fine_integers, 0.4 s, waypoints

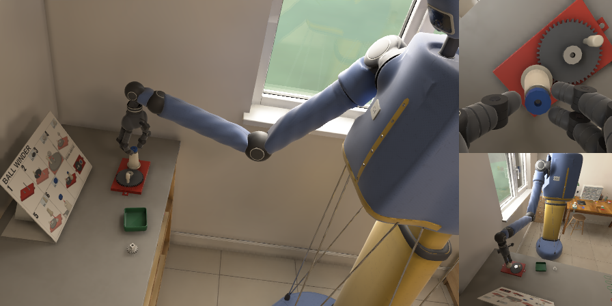R 917 -407 130, 0 1 -100, 73 68 0, 31, tips 0 -27 176, 15 27 178, -15 26 178. Base. Camera 724 1002 1237, -11 -78 -61, -99 3 14
91702,-40729,13013,-12544,-28768,-104,3108,0,-2730,17611,1517,2655,17752,-1517,2601,17791,0,0,0

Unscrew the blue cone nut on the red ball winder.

91611,-40543,12953,-23273,-21030,-69,3148,0,-2679,17585,1517,2612,17747,-1517,2569,17743,-4,6,0
